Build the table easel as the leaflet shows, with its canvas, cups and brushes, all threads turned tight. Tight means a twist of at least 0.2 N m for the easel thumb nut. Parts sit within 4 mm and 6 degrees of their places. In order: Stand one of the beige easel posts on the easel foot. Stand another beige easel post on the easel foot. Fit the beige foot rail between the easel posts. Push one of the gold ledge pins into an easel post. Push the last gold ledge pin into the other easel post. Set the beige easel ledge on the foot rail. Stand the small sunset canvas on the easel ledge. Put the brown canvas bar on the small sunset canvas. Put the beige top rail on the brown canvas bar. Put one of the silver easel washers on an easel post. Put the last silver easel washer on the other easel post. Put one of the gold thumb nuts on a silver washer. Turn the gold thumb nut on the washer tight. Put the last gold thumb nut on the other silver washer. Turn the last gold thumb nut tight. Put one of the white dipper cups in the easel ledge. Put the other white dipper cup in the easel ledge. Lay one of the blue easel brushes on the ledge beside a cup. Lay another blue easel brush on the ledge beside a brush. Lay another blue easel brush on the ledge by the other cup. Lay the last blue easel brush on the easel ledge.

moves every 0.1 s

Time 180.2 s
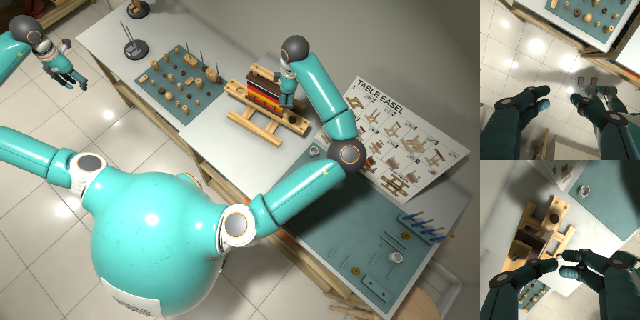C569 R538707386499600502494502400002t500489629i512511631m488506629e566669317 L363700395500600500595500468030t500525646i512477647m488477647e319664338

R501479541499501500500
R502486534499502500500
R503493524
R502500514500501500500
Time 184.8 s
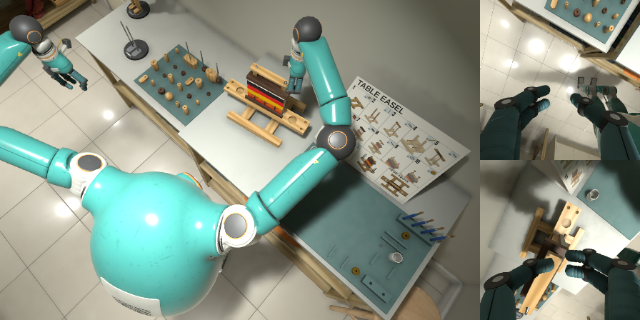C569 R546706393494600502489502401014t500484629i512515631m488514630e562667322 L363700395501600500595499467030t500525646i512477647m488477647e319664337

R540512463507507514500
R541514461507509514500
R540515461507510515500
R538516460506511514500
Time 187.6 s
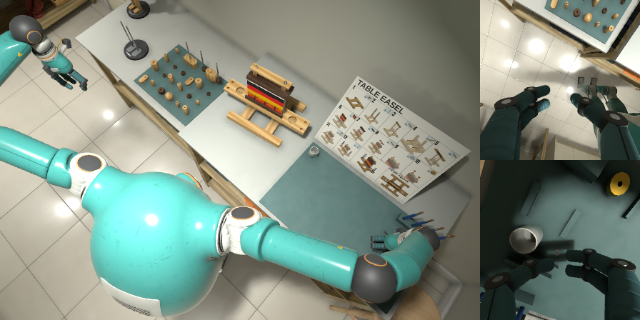C569 R625764268499600501401498516014t500484629i512515631m488514630e569664246 L363700394501600500595500467030t500525646i512477647m488477647e319663337

R501513498499505499500
R500509500
hold
hold
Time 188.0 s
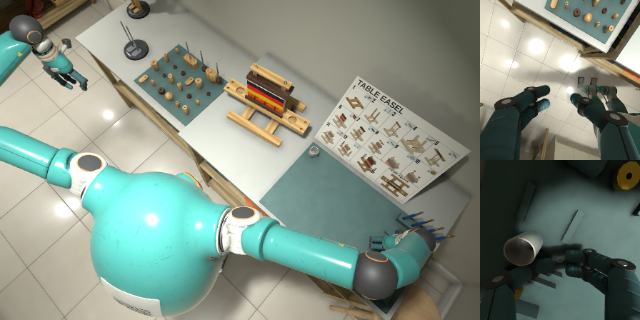C569 R626768267501600500403501523014t500484629i512515631m488514630e570666247 L363700395501600500595500467030t500525646i512477647m488477647e319663337

hold
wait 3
R500504500
R500508500
R500509500
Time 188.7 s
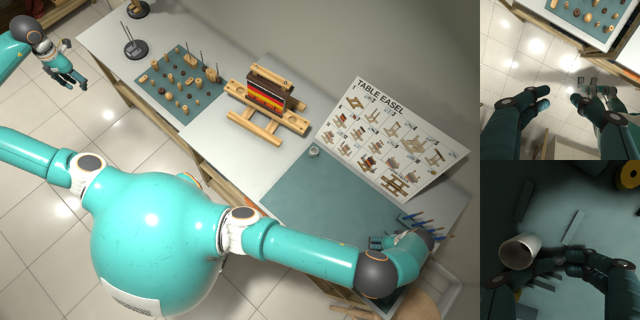C569 R626771266500600500403500523014t500484629i512515631m488514630e570666248 L363700395501600500595500467030t500525646i512477647m488477647e319663337

R500507500
R500505500
R500505500
hold
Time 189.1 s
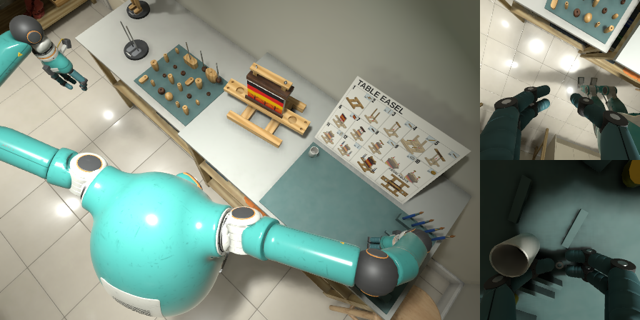C569 R626773267501600500403501523014t500484629i512515631m488514630e571668249 L363700395501600500595500467030t500525646i512477647m488477647e319663337

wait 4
Rt500505500i500495500m500496500
hold
Rt500505500i500495500m500496500
Rt500504500i500495500m500496500
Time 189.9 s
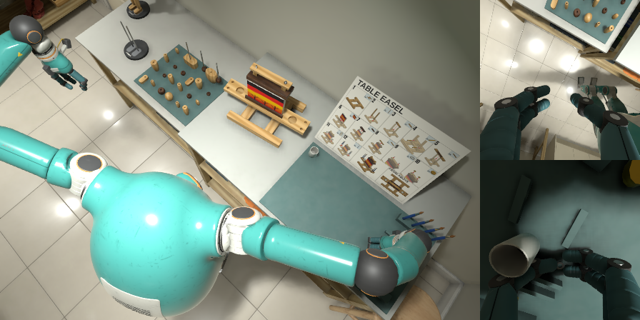C569 R626773267501600500403501523006t500488629i512511630m488511630e571668249 L363700395501600500595500467030t500525646i512477647m488477647e319663337

Ri500495500m500496500
Rt500503500i500495500m500496500
Rt500503500i500496500m500496500
Rt500504500m500496500
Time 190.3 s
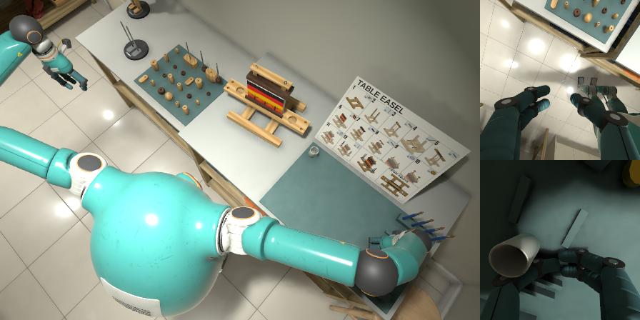C569 R626773267501600500403501523000t500492629i512505630m488507630e571668249 L363700395501600500595500467030t500525646i512477647m488477647e319663337

Rt500499500i500499500m500499500
Rt500501499i500498499m500498499
Rt500502499i500497499m500498499
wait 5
R500501500
hold
hold
Ri500499500m500499500
Rt500496500i500504500m500504500
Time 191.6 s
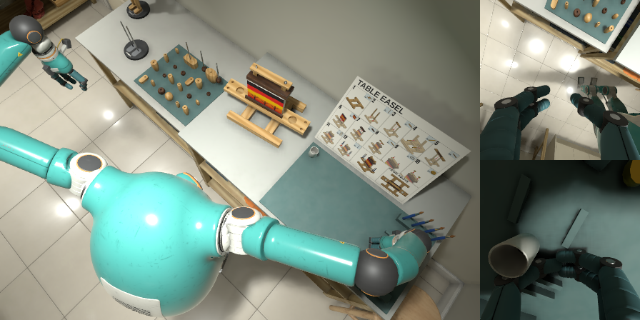C569 R626773267501600500403501523000t500494629i512503630m488504630e571668249 L363700395501600500595500467030t500525646i512477647m488477647e319663337

Rt500492501i500510501m500509501
Rt500490501i500512501m500511501
Rt500491502i500511501m500509501
Rt500493501i500509501m500507501
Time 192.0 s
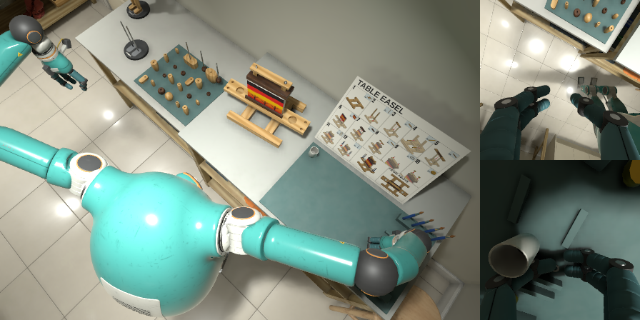C569 R626773267501600500403501523011t500485629i512514630m488514630e571668249 L362700395501600500595500468030t500525646i512477647m488477647e319663337

Rt500495501m500505501
Rt500496501m500504501
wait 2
Rt500502500i500500499m500499500
Rt500505499i500497499m500497499
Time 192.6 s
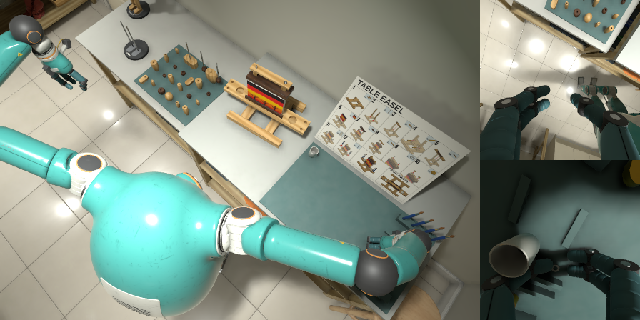C569 R626773267501600500403501523017t500482629i512518630m488517630e571668249 L362700395501600500595500467030t500525646i512477647m488477647e319663337

Rt500508497i500494498m500494498
R500498500t500509496i500493498m500493497
R501492500t500506497i500495498m500495498e497499494
R501488499t500495503i500502502m500503502
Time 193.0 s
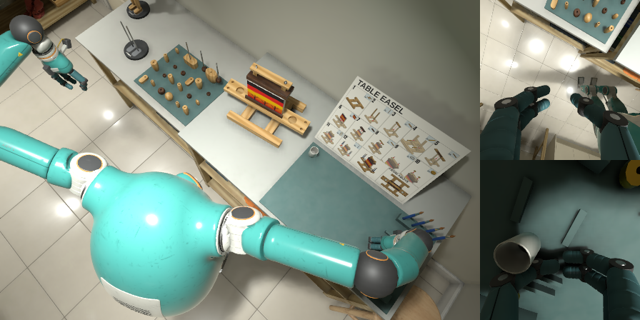C569 R626771267500600500403500523002t500491625i512511628m488510628e571667248 L363700395501600500595500467030t500525646i512477647m488477647e319664337

R500488499
R500491499
hold
hold
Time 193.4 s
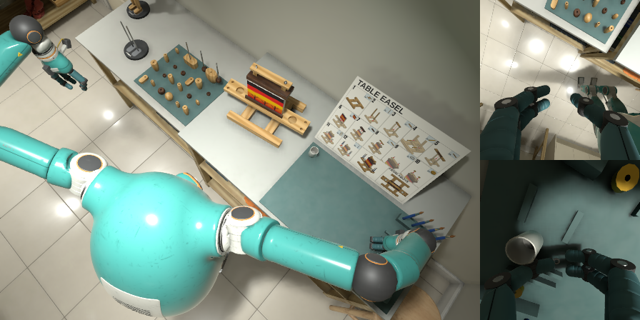C569 R626768266500600500403500523014t500484629i512515631m488515631e569666246 L363700395501600500595500467030t500525646i512477647m488477647e319664337

hold
R500499500
hold
R500499500
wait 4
R500500501
hold
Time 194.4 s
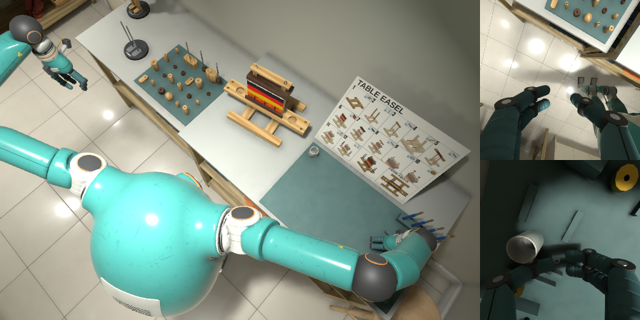C569 R626767267500600500403500523014t500484629i512515631m488515631e569666246 L363700395501600500595500468030t500525646i512477647m488477647e319664337

hold
R500501500
hold
hold
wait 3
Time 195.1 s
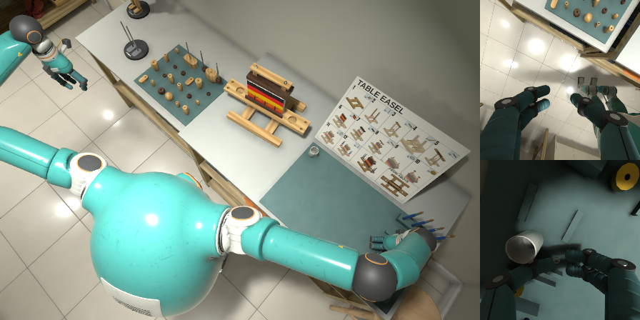C569 R626768267500600500403500523014t500484629i512515631m488515631e569666246 L363700395501600500595500467030t500525646i512477647m488477647e319664337

R500492500
R500485500
R500479500
R500477500
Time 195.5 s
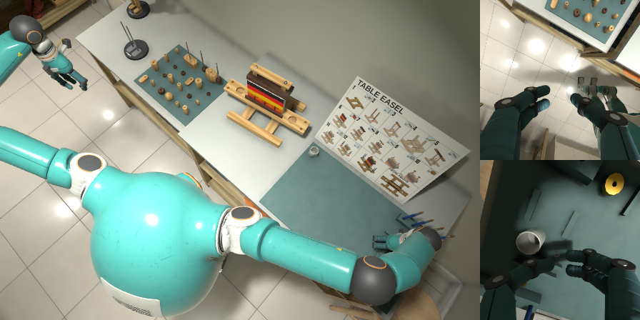C569 R626762267500600500403500523014t500484629i512515631m488515631e568664245 L363700395501600500595500468030t500525646i512477647m488477647e319664337

R501480500
R501486500
R500493500
R500498500
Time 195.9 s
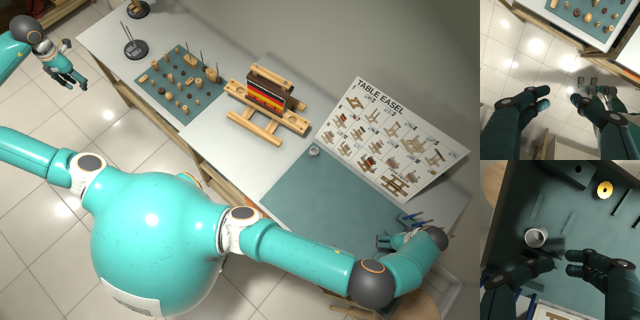C569 R626756267500600500403500523014t500484629i512515631m488515631e566661243 L363700395501600500595500467030t500525646i512477647m488477647e319664337

R500500500
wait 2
Rt500493506i500507506m500507506
Rt500476516i500525516m500525516
Rt500457517i500540517m500540517
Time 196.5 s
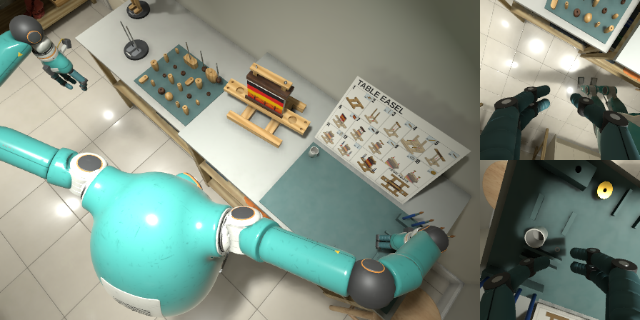C569 R626756267500600500403500523028t500477636i512522637m488522637e566661243 L363700395501600500595500467030t500525646i512477647m488477647e319664337

Rt500452510i500547510m500547510
Rt500463501
Rt500479498i500519499m500519499
Ri500511498m500511498
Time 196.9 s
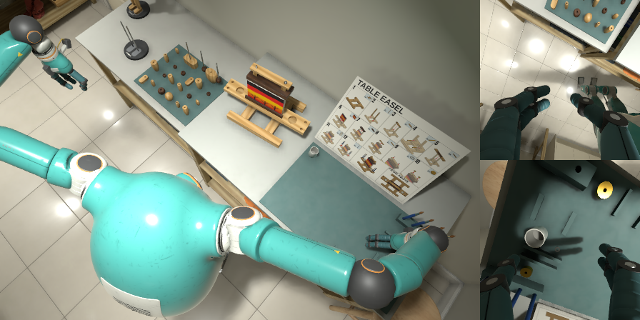C569 R626756267500600500403500523125t500427646i512569648m488569648e566661243 L363700395501600500595500467030t500525646i512477647m488477647e319664337

hold
Rt500505500i500498499m500498499
R501499498500498499500t500512500i500489500m500489500
R503499495501495499500m500489500
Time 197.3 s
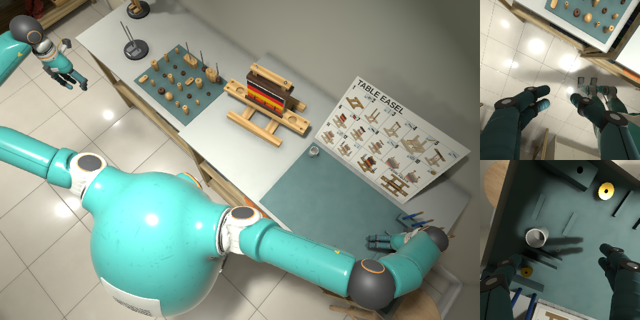C569 R626756266501600500402501522120t500431646i512568647m488568647e565661243 L363700395501600500595500467030t500525646i512477647m488477647e319664337

R506497490503493498500t500510499i500490499m500489499
R509496487503491498500t500507499i500490499m500490499
R509497488502490498500t500506500i500489500m500489500
R507498490500489499500t500505500i500488500m500488500
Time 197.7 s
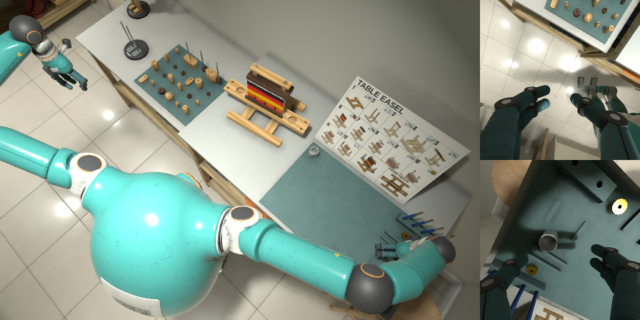C569 R630754261503600504400503508094t500442646i512553647m488553647e565662241 L363700394501600500595500467030t500525646i512477647m488477647e319664337

R506498492499489500500t500506500i500488500m500488500
R505499494499489500500t500507500i500488500m500488500
R505500495499489500500t500508500i500488500m500488500
R504500495498489500500t500509500i500488500m500489500e502505499
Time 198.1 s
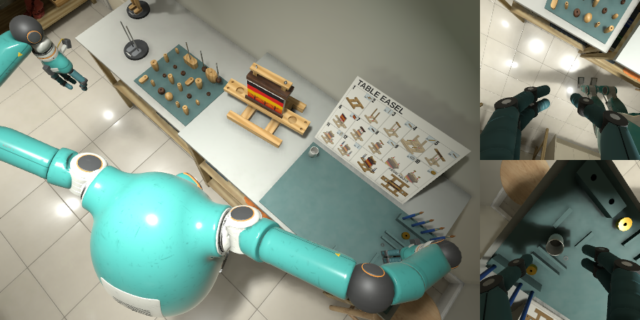C569 R631754259503600503400503493075t500449646i512541647m488541647e566663241 L363700395501600500595500468030t500525646i512477647m488477647e319664337

R503500496498489501500t500509500i500495500m500495500e502505499
R503501497498489501500t500509500i500495500m500496500
R502502497499490500500t500509500
R502504499500491500500t500502500m500497500
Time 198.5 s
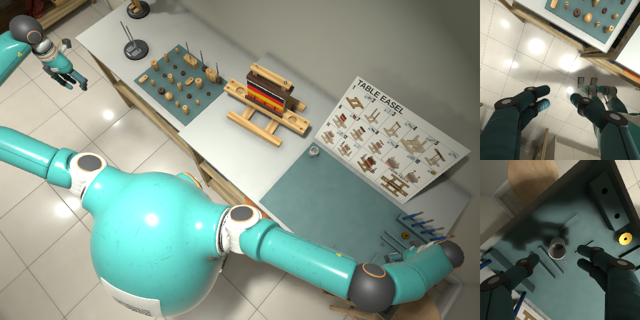C569 R633754257502600500403502475056t500461646i512534647m488534647e567665241 L363700395501600500595500468030t500525646i512477647m488477647e319663337

R501508499500494500500t500511498i500490498m500489498
R500512500t500502500i500499500m500499500
R500509500500499500500t500511498i500493499m500494499
Rt500500501i500504501m500505501
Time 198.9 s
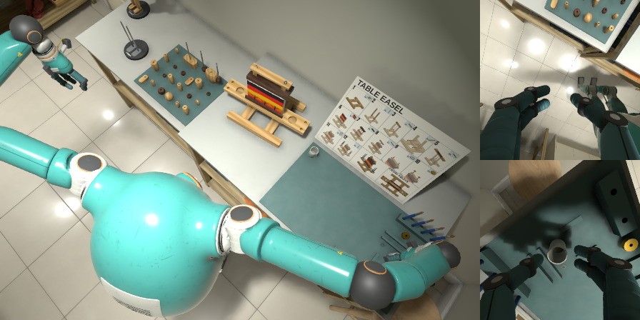C569 R633758257501600500404501471046t500466645i512529646m488529646e568666242 L363700395501600500595500467030t500525646i512477647m488477647e319663337

hold
Rt500497501
Rm500502500
hold
Ri500501500
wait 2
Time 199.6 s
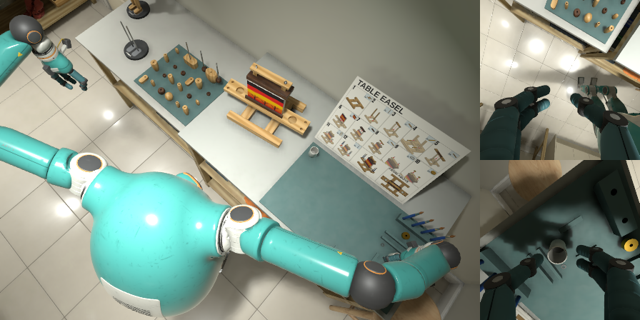C569 R633758257501600500404501471050t500466646i512533647m488533647e568666242 L363700395501600500595500467030t500525646i512477647m488477647e319663337

R499508500499500500500
R498516500
R498516500499501501500
R499511500
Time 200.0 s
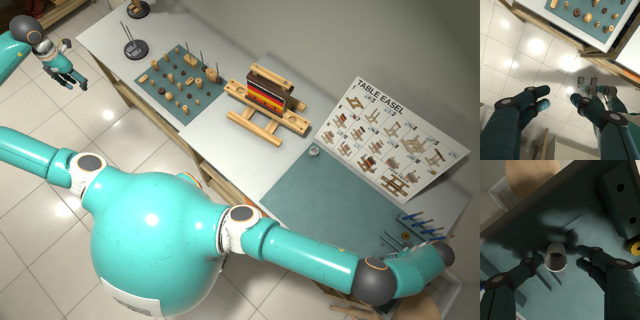C569 R632763257501600499404500472050t500466646i512533647m488533647e569668244 L363700395501600500595500467030t500525646i512477647m488477647e319663337

R499508500
R499507499
R497504499
R494502499
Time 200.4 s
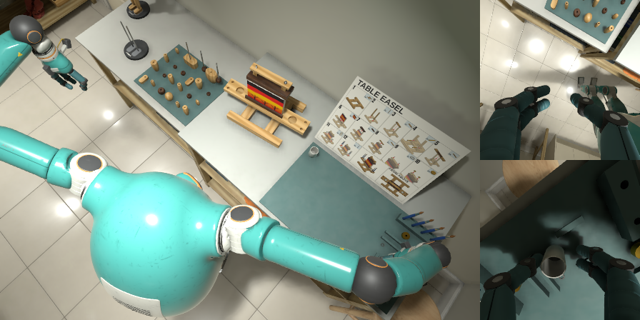C569 R631766256501600499404500472050t500466646i512533647m488533647e570668245 L363700395501600500595500467030t500525646i512477647m488477647e319663337

R493500498
R493500497
R493500497
R492500498
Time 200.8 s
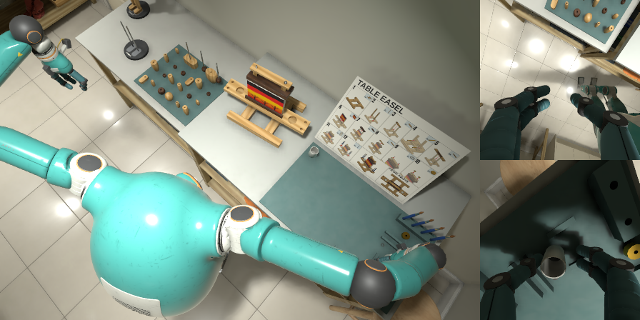C569 R628766255501600499404500472050t500466646i512533647m488533647e568667243 L363700395501600500595500468030t500525646i512477647m488477647e319663337

R492500498
R493499497
R493500497
R492500498
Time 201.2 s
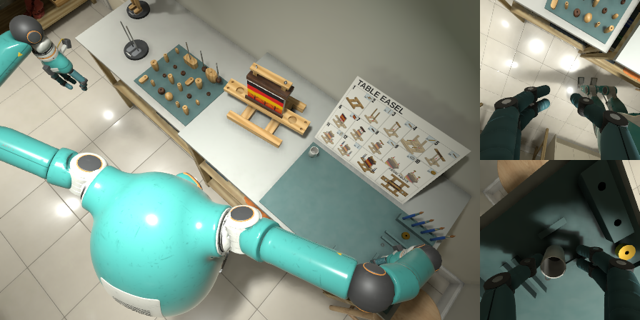C569 R625766254501600499404500472050t500466646i512533647m488533647e566665241 L363700395501600500595500468030t500525646i512477647m488477647e319663337

R492500498e495498493
R493500498
R496500499
hold
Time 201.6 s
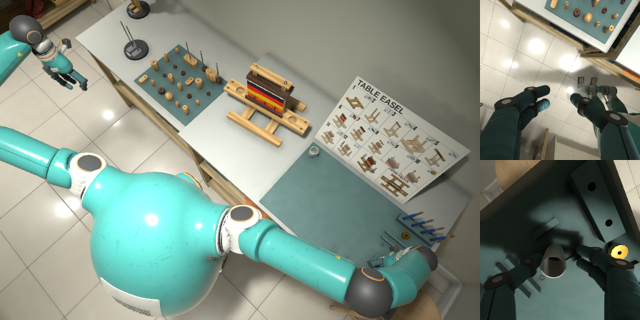C569 R623766254501600499404500472050t500466646i512533647m488533647e565664239 L363700394501600500595500467030t500525646i512477647m488477647e319663337

R500500500
hold
hold
R500494500
R500489500
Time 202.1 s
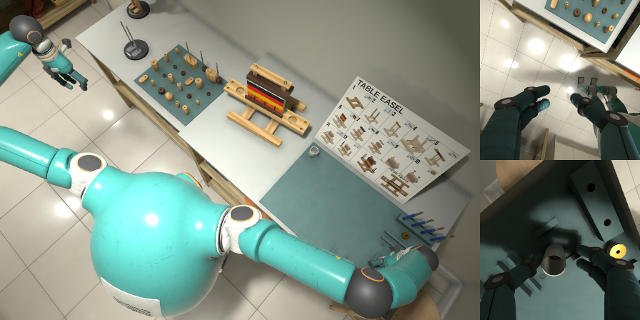C569 R623765254501600499404500472050t500466646i512533647m488533647e564663239 L363700395501600500595500467030t500525646i512477647m488477647e319664337

R500488499
R500491499
R500494500
hold
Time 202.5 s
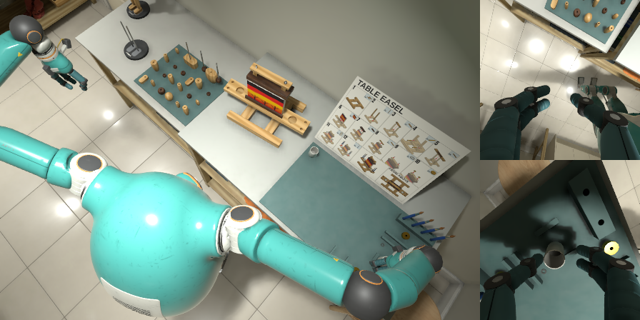C569 R622761254501600499404501472050t500466646i512533647m488533647e563662238 L363700395501600500595500468030t500525646i512477647m488477647e319663337

R500500500
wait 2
Rt500494502i500506502m500506502
Rt500481504i500519503m500519503
Rt500469502i500531502m500530502
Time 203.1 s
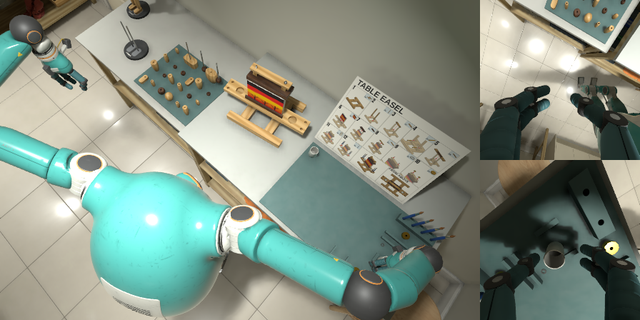C569 R622761253501600499404500472071t500455649i512544649m488544649e563662238 L363700395501600500595500467030t500525646i512477647m488477647e319663337

Rt500466498i500531499m500531499
Rt500476496i500523497m500522497
Rt500487497i500514497m500514497
Rt500494498
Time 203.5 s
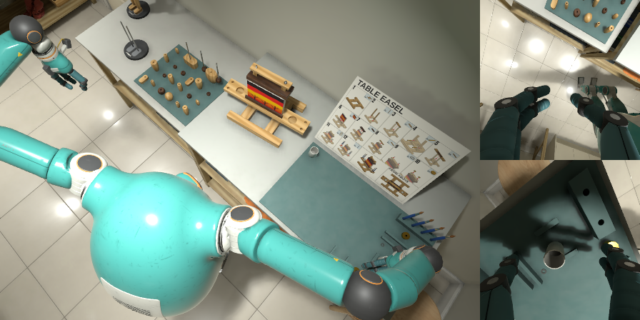C569 R622761253501600499404500472126t500426646i512572647m488571647e563662238 L363700395501600500595500467030t500525646i512477647m488477647e319663337

Rt500498499m500504499
R500500500500499500500t500504500i500497500m500496500
R501500501500496500500t500513500i500488500m500488500
R501499502500493500500
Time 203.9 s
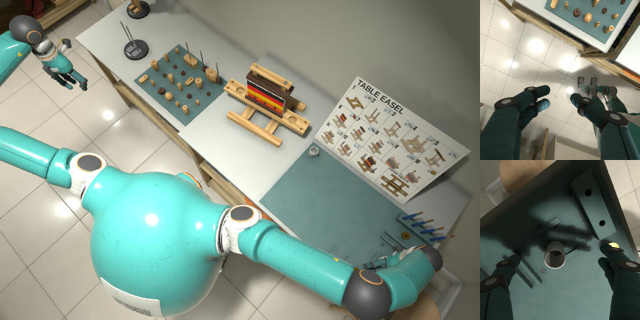C569 R623761254501600499405500468115t500433646i512566648m488565647e563662238 L363700395501600500595500467030t500525646i512477647m488477647e319663337

R502497504500489500500t500511499i500490499m500490499
R502496506500485500500t500507499i500490499m500490499
R503496508500483501500t500506500i500489500m500489500
R503496508500482501500t500505500i500489500m500488500
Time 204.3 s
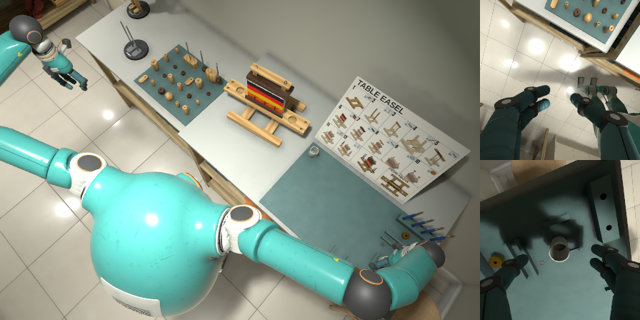C569 R624759257500600499415499448093t500443645i512554647m488553646e563662238 L363700395501600500595500468030t500525646i512477647m488477647e319663337

R503496508500482500500t500506500i500488499m500487497
R502496507500483500500t500507500i500489495m500488493
R502496506500483501500t500508500i500488490m500487487
R503497506500483501500t500509499i500487485m500488487e502505499
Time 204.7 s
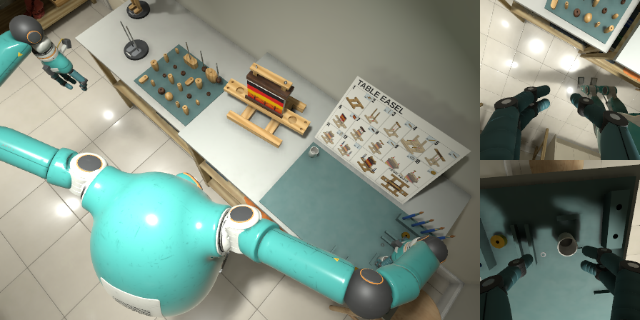C569 R625758259500600498431498427069t500451645i512538640m488536637e564663239 L363700395501600500595500467030t500525646i512477647m488477647e319663337

R502498506500482501500t500509496i500488489m500489491e501505498
R502498506500482500500t500509492i500489493m500490495
R502497506500483500500t500509489i500490498m500490499
R502498506500483501500t500512488i500489499m500487500
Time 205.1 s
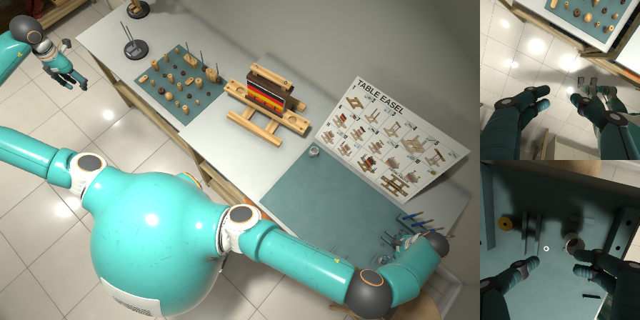C569 R625757262499600498450498414047t500461638i512526631m488525631e565665238 L363700395501600500595500467030t500525646i512477647m488477647e319664337

R502499505500483501500t500510491i500489499m500490500
R501499505501483500500t500508495i500495499m500494499
R501498504501482500500t500506498i500495500m500497499
R501499504500482500500t500505500
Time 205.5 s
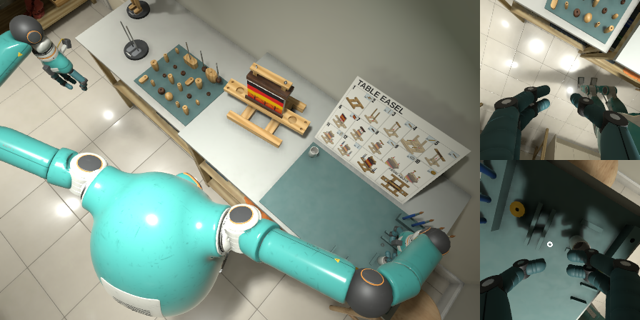C569 R626756264499600498478498403026t500473629i512517630m488516630e566666239 L363700395501600500595500467030t500525646i512477647m488477647e319664337

R502500504500483500500t500508500m500499500
R501500504501483500500
R501500503501483500500t500506500
R501501503501483500500t500505500e501505498
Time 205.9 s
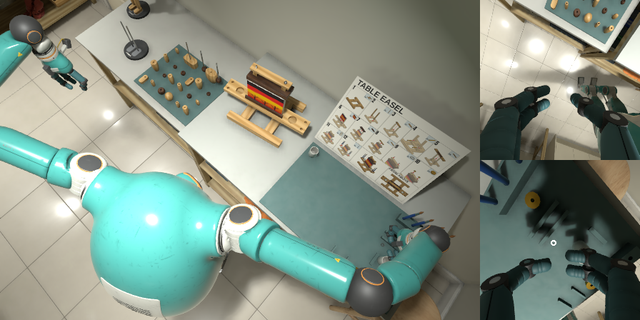C569 R626756265500600498500498400018t500480629i512515631m488515630e566666239 L363700395501600500595500467030t500525646i512477647m488477647e319664337

R501502503500483500500t500500499i500499500m500499500
R500502503500482500500t500502499i500497499m500497499
R500503503501482500500t500501500i500499500m500499500
R500504503501483500500t500504499i500498499m500498499
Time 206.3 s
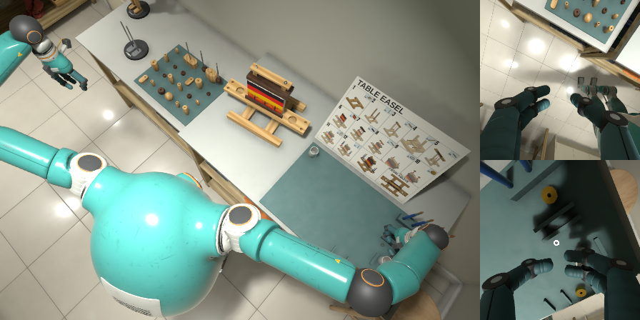C569 R627758267500600499529499404014t500482629i512514630m488514630e566668239 L363700395501600500595500467030t500525646i512477647m488477647e319664337

R500505502500483499500t500502501i500501501m500501501
R500506501500483499500
R500508501501483500500
R500510501501483500500i500501500m500501500
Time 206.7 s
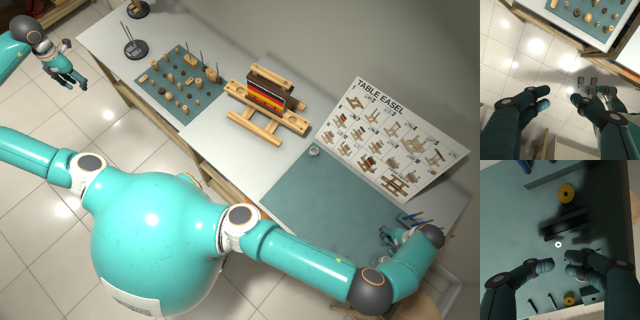C569 R627761267501600499553499415013t500484630i512514631m488514631e567668239 L363700395501600500595500468030t500525646i512477647m488477647e319664337

R500511501500483499500
R500512500500485499500e503506500
R500515500500490500500
R500516500
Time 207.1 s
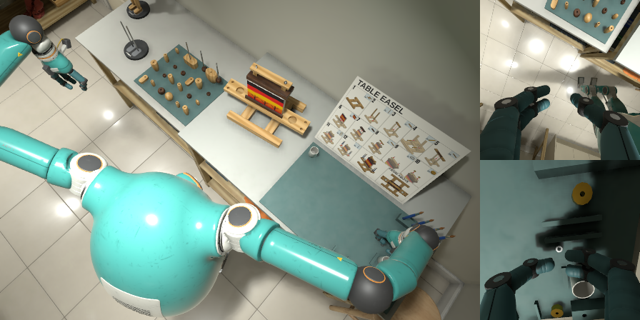C569 R627766267501600499567498426013t500484630i512515631m488515631e568671240 L363700395501600500595500468030t500525646i512477647m488477647e319664337

R500511500500499500500
hold
hold
hold
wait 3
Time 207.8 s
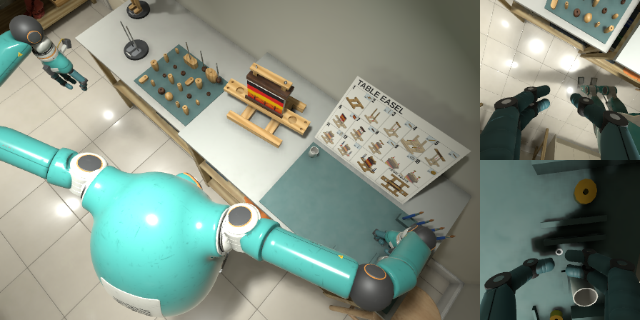C569 R627768267501600499568498427013t500484630i512515631m488515631e569671241 L363700395501600500595500467030t500525646i512477647m488477647e319664337

R500505500
R500510500500500499500
R500511500
R500508500
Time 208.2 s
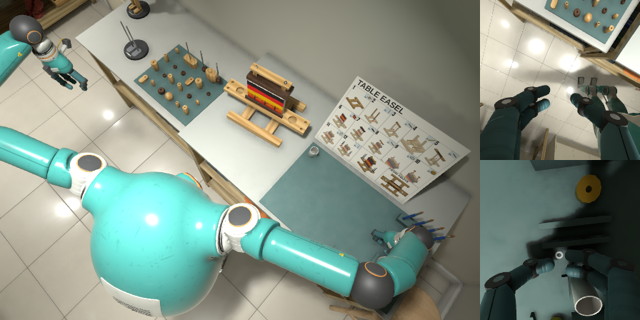C569 R627771267502600499568498427013t500484630i512515631m488515631e570672242 L363700395501600500595500467030t500525646i512477647m488477647e319664338

R500506500
R500505500
hold
hold
